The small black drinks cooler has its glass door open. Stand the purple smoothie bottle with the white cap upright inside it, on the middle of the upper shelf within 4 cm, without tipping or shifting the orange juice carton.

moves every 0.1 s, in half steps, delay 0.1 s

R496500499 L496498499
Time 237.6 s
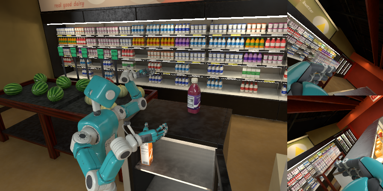C522 R506606433537492592592491462064t510492581i514569582m503570583r492570580l481569568e447655417 L504590560568486428429513431064t510508581i514431582m503430583r492430580l481431568e483647576

R496496499 L496494499
R496484499e495480496 L496484499e505486496
R496470499e489464494 L496470499e508472493
R496456499e489450494 L494458498e508458493
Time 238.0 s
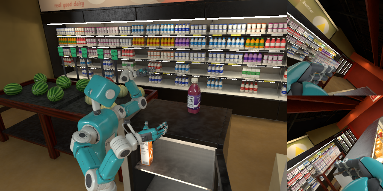C522 R507604433537493592592491462064t510492581i514569582m503570583r492570580l481569568e447653416 L504588561568486428429513431064t510508581i514431582m503430583r492430580l481431568e483646576

R496448499e494444495 L494448498e504450498
R496444499e498444496 L496444499e499448502
R496454499e498454499 L497454500e499458502
R496460499e498458499 L497460500e501462498
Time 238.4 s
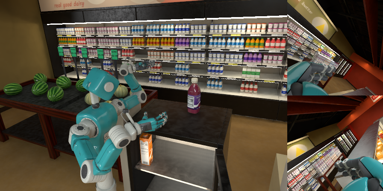C522 R506593433537493592592491462064t510492581i514569582m503570583r492570580l481569568e445642415 L504577560568486428429513431064t510508581i514431582m503430583r492430580l481431568e484636576

R496464499e497462500 L496462499e502464497
R496458499e497456500 L496458499e502460497
R496456499e497454500 L497454498e505458496
R496454499e498452499 L496452499e505454496
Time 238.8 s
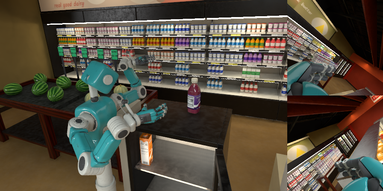C522 R506585433537492592592491462064t510492581i514569582m503570583r492570580l481569568e444633415 L504569561568486428429513431064t510508581i514431582m503430583r492430580l481431568e484627576

R496460499e498458499 L496460499e504462498
R496466499e500464500 L496466499e502468497
R496466499e497464500 L496466499e506468495
R496472499e494466501 L496470499e513470490
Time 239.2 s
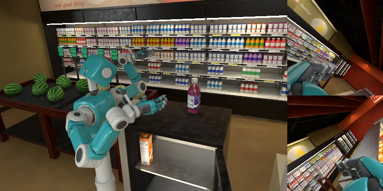C522 R506577433537492592592491462064t510492581i514569582m503570583r492570580l481569568e444624414 L504560560568486428429513431064t510508581i514431582m503430583r492430580l481431568e484618575

R496484499e496478499 Le510482490
hold
L496498499
L496496499
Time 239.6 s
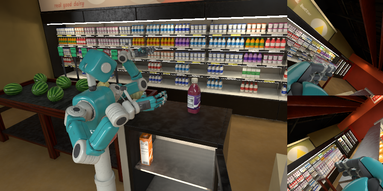C522 R506574433537492592592491462064t510492581i514569582m503570583r492570580l481569568e442620414 L504558560568486428429513431064t510508581i514431582m503430583r492430580l481431568e486614574

hold
hold
L506506502496496502500
L518514506492490504500
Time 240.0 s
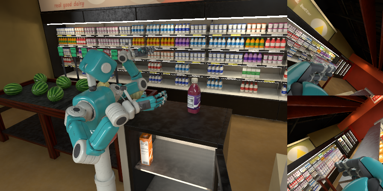C522 R506574433537493592592491462064t510492581i514569582m503570583r492570580l481569568e442620414 L505558561568486428429513431064t510508581i514431582m503430583r492430580l481431568e486614574

L534526511485484506500
L546534516481478508500
L552540518480474510500
L552544521481472508500
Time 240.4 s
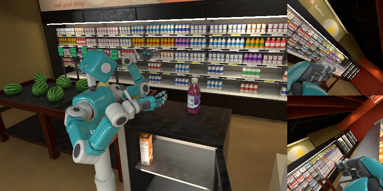C522 R507574433537493592592491462064t510492581i514569582m503570583r492570580l481569568e443619414 L513564564577482439438501421064t510508581i514431582m503430583r492430580l481431568e489620570

L550546521484470508500
L550548521484468508500
L550550524485468506500
L552554525488466506500
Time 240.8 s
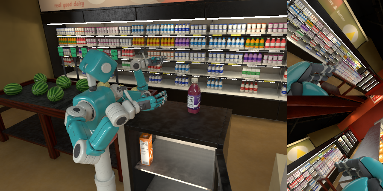C522 R506574433537493592592491462064t510492581i514569582m503570583r492570580l481569568e442619414 L526574569590480460457488410064t510508581i514431582m503430583r492430580l481431568e491630564

L555558527492466507500
L555562530495466506500
L555568533501468506500
L554570535505470506500e483538476
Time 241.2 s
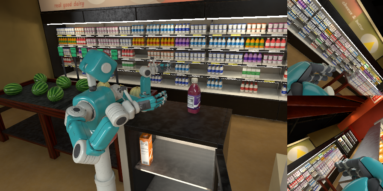C522 R507574433537492592592491462064t510492581i514569582m503570583r492570580l481569568e442619414 L538587576597483484481481404064t510508581i514431582m503430583r492430580l481431568e489640558

L553572536509474507500e482532484
L549574538515480507500
L548576540521490509500
L546574538524498511500
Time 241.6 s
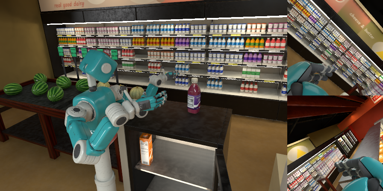C522 R506574433537492592592491462064t510492581i514569582m503570583r492570580l481569568e442620414 L550603584599489499498490401064t510508581i514431582m503430583r492430580l481431568e485647554

L540566536526504512500
L534556531524508511500
L521538522519510508500
L510522513514508505500
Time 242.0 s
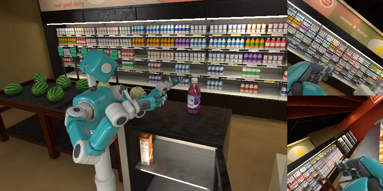C522 R506574433537493592592491462064t510492581i514569582m503570583r492570580l481569568e442620414 L559617591600498494494507400064t510508581i514431582m503430583r492430580l481431568e482648557

hold
L497500500
hold
hold
hold
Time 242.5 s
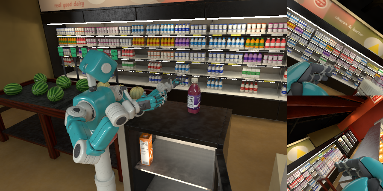C522 R507574433537492592592491462064t510492581i514569582m503570583r492570580l481569568e442620414 L560619592600500492492511401064t510508581i514431582m503430583r492430580l481431568e480647559

hold
hold
L491496498
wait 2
L496496499
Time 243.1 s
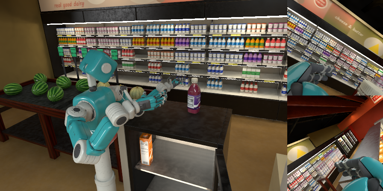C522 R507574433537493592592491462064t510492581i514569582m503570583r492570580l481569568e442620414 L560619592600500492492511401064t510508581i514431582m503430583r492430580l481431568e480647559

hold
hold
L508500496
L522502494
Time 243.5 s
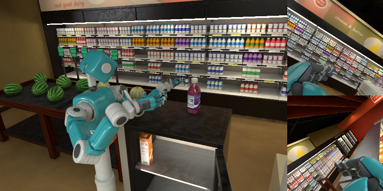C522 R507574433537493592592491462064t510492581i514569582m503570583r492570580l481569568e442620414 L560618592600500492492511401064t510508581i514431582m503430583r492430580l481431568e480647559

L539502492
L552502492
L553500493
L548500494
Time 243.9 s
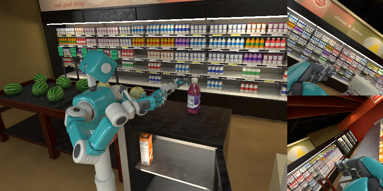C522 R507574433537493592592491462064t510492581i514569582m503570583r492570580l481569568e442620414 L568619591600500492492511401064t510508581i514431582m503430583r492430580l481431568e487644556

L539498495
L531498496
L520498498
L511498496
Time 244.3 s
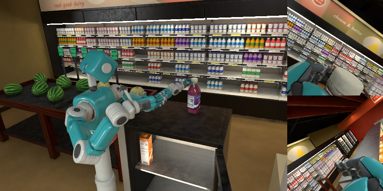C522 R507574433537493592592491462064t510492581i514569582m503570583r492570580l481569568e442620414 L578620590600500492492511401064t510508581i514431582m503430583r492430580l481431568e495636552

hold
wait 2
L493496499
hold
Lt500495501i500505501m500505500r500505500l500504502
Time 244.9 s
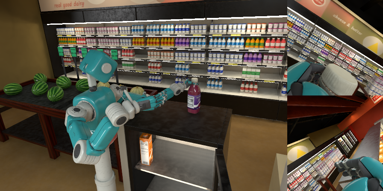C522 R506574433537493592592491462064t510492581i514569582m503570583r492570580l481569568e442620414 L580620590600500492492511401064t510508581i514431582m503430583r492430580l481431568e497633551

hold
Lt500494500i500506500m500505500r500505500
Lt500495500i500504500m500505500r500505500
Lt500496500i500504500m500505500r500505500l500504502
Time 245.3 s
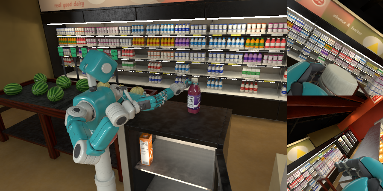C522 R507574433537493592592491462064t510492581i514569582m503570583r492570580l481569568e442620414 L580620590600500492492511401056t510502582i514437583m503435583r492435580l481435570e497633551

Lt500495500i500505500m500505500r500505500l500512503
Lt500495500m500505500r500505500l500510502
Li500504500m500505500r500505500l501504501
Lt500495500i500504500m500505500r500505500l500504500
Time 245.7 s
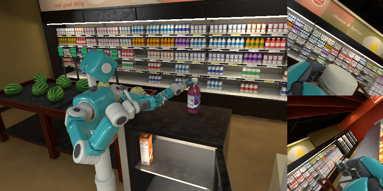C522 R507574433537493592592491462064t510492581i514569582m503570583r492570580l481569568e442620414 L580620590600500492492511401044t510496582i514442583m503442583r492442580l481446572e497633551

Lt500495500i500504500m500505500r500505500l500504500
Li500504500m500505500r500505500l500504500
Lt500496500i500505500m500505500r500505500l500497500
Lt500496500i500505500m500505500r500505500
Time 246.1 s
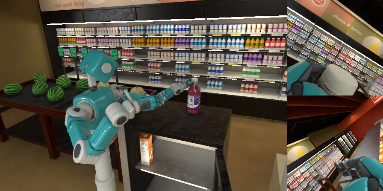C522 R507574433537493592592491462064t510492581i514569582m503570583r492570580l481569568e442620414 L580620590600500492492511401034t510491582i514447583m503448583r492448580l482448572e497633551

Lt500496500i500505500m500505500r500505500
Lt500496500i500505500m500505500r500505500
Lt500496500i500506500m500505500r500505500
Lt500501500i500502500m500505500r500505500
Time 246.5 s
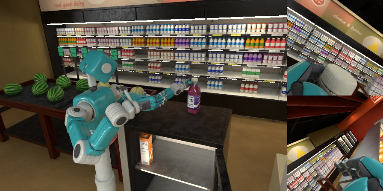C522 R507574433537492592592491462064t510492581i514569582m503570583r492570580l481569568e442620414 L580620590600500492492511401025t510488582i514453583m503454583r492454580l482444572e497633551

Li500500499m500505500r500505500
Lm500505500r500501500
Lm500505500
Lm500505500r500499499
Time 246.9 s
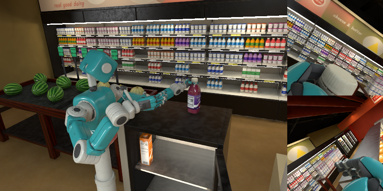C522 R507574433537493592592491462064t510492581i514569582m503570583r492570580l481569568e442620414 L581620590600500492492511401023t510489582i514453582m503460583r492456581l482444572e497633551

Li500499501m500505500
Lm500506500
Lt501480495i500508498m500505497r500502499
Lt504464483i500519493m501509493r500504499l500501500
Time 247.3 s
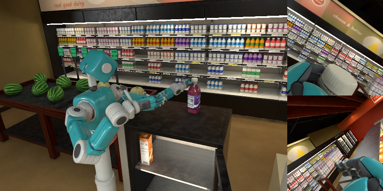C522 R507574433537493592592491462064t510492581i514569582m503570583r492570580l481569568e442620414 L580620590600500492492511401022t510489582i514452583m503463584r492455580l482444572e497633551

Lt507457470i499525488m501514490r501507498l500503500
L492492497t505463474i499521490m500515490r501509497l500505501
L491482498500500500500t503466476i499516493m499515491l499507501
L491472493t503467477i500514494m500514492r500508497l499507501
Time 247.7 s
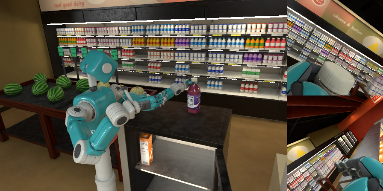C522 R507574433537493592592491462064t510492581i514569582m503570583r492570580l481569568e442620414 L581620590600500492492511401006t512479579i513461579m503466581r492457579l483444572e497633551

L491462483500504500500i500514495m500513493e501490506
L493460464500508500500e500494503
L494456442500512500500e505498494
L496456421500514500500i502516493l501506500e506504479
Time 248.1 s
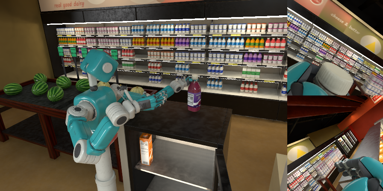C522 R507574433537493592592491462064t510492581i514569582m503570583r492570580l481569568e442620414 L581613585599500488488511401006t511479579i511461580m503466581r492459579l481445572e497633552

L491460404500512500500e506512467
L483464395499510502500
L472466392t504466477i501515494r501507498l500507500
L465470392
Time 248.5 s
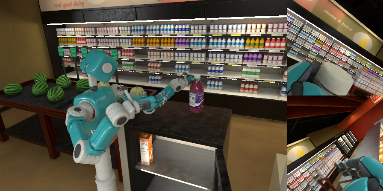C522 R507574433537493592592491462064t510492581i514569582m503570583r492570580l481569568e442620414 L580606565598500480480510403006t511479579i512461579m503466581r492459579l482447572e497637546

L458474394500498500500
L453480395500494500500i500514495r500508497e494518432
L449486397502492501500
L445492399502492501500e485514441
